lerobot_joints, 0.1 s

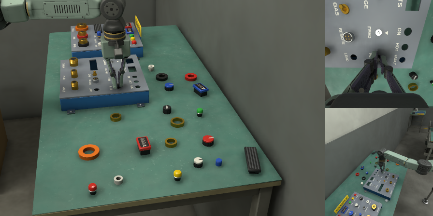R joints -35 101 93 67 79 92 76, 861 17 73, 0 0 -100, 95 -30 0, 6. Torso joints 618. Base. Camera 423 -1030 664, 43 74 -52, 87 -50 1
{"j1.pos": -35.1, "j2.pos": 100.8, "j3.pos": 93.0, "j4.pos": 66.6, "j5.pos": 78.9, "j6.pos": 91.5, "j7.pos": 76.0, "grip.pos": 5, "t1.pos": 617.9, "forward.pos": 0.0, "left.pos": 0.0, "turn_left.pos": 0.0}

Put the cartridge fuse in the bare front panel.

{"j1.pos": -35.1, "j2.pos": 100.7, "j3.pos": 93.0, "j4.pos": 66.7, "j5.pos": 79.0, "j6.pos": 91.5, "j7.pos": 75.9, "grip.pos": 16, "t1.pos": 617.9, "forward.pos": 0.0, "left.pos": 0.0, "turn_left.pos": 0.0}
